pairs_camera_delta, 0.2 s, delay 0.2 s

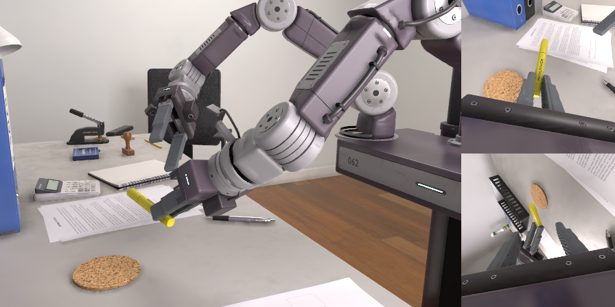R -126 -4 821, -9 67 -74, 27 73 63, 64. L -105 91 682, -67 43 61, 68 3 73, 14. Camera 329, 0 -97 -23

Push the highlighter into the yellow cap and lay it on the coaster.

R: position x=+9 y=-15 z=+9 rotation rx=+0.0 ry=-0.3 rz=-0.3 | L: position x=-27 y=+23 z=-32 rotation rx=+2.0 ry=-10.1 rz=-12.0 grip=-14
